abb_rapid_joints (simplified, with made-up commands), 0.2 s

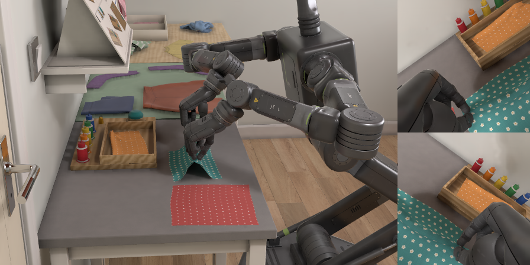R joints 94 2 -82 109 44 -98 98, 439 133 845, 4 15 -99, 100 9 5, 0, tips 16 39 124, 16 54 124, 7 45 65, -10 43 58, -21 41 52. L joints 51 85 -35 133 67 -61 48, 441 297 844, 4 -14 -99, -99 9 -5, 0, tips 16 -41 123, 16 -55 124, 7 -45 63, -10 -43 56, -22 -42 51. Torso joints 155. Base. Camera 580 1683 1478, -9 -92 -38, -99 10 0
T_ROB_R: MoveAbsJ [94.4,1.9,-82.2,109.5,44.2,-98.0,97.9], v10, fine, tool0;
T_ROB_R: g_MoveTo 0.0;
T_ROB_R: Set_thumb [15.6,39.2,123.6];
T_ROB_R: Set_index [16.5,53.7,124.5];
T_ROB_R: Set_middle [6.9,44.9,64.7];
T_ROB_R: Set_ring [-9.8,42.6,57.7];
T_ROB_R: Set_little [-21.4,40.8,52.3];
T_ROB_L: MoveAbsJ [50.9,85.3,-35.2,133.0,67.4,-61.0,48.2], v10, fine, tool0;
T_ROB_L: g_MoveTo 0.0;
T_ROB_L: Set_thumb [15.8,-41.0,122.7];
T_ROB_L: Set_index [16.4,-55.4,123.6];
T_ROB_L: Set_middle [6.7,-44.8,63.1];
T_ROB_L: Set_ring [-9.8,-42.9,56.0];
T_ROB_L: Set_little [-22.1,-41.6,50.7];
Set_torso [155.1];
Set_base [0.0,0.0,0.0];

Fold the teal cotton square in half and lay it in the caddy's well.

T_ROB_R: MoveAbsJ [94.5,1.7,-82.2,109.3,44.3,-98.1,97.8], v10, fine, tool0;
T_ROB_R: Set_thumb [15.7,42.9,122.5];
T_ROB_R: Set_index [17.5,50.6,123.4];
T_ROB_R: Set_middle [6.9,44.9,64.8];
T_ROB_R: Set_ring [-9.9,42.6,57.7];
T_ROB_R: Set_little [-21.1,40.8,52.3];
T_ROB_L: MoveAbsJ [51.0,85.5,-35.1,132.9,67.6,-60.9,48.1], v10, fine, tool0;
T_ROB_L: Set_thumb [16.1,-49.0,119.9];
T_ROB_L: Set_index [17.6,-47.0,120.4];
T_ROB_L: Set_middle [6.6,-44.5,63.8];
T_ROB_L: Set_ring [-9.9,-42.4,56.2];
T_ROB_L: Set_little [-21.7,-41.4,51.0];
Set_base [-0.1,0.0,0.0];
